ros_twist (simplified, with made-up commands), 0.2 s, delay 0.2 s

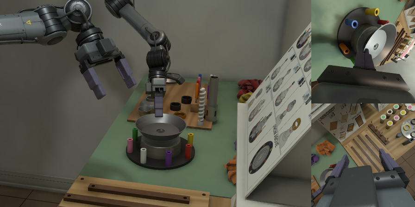R 371 -336 1197, 56 -32 -77, -50 -87 0, 94. L 412 69 949, 15 -58 -80, 21 -77 60, 5. Camera 635 -1253 1561, -16 91 -39, 98 19 2

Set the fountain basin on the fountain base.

right_twist: {linear: {x: 0.000, y: 0.000, z: 0.000}, angular: {x: 0.00, y: 0.00, z: 0.00}}
right_gripper: {position: 0.094}
left_twist: {linear: {x: 0.003, y: 0.008, z: -0.009}, angular: {x: -0.03, y: 0.00, z: 0.00}}
left_gripper: {position: 0.000}
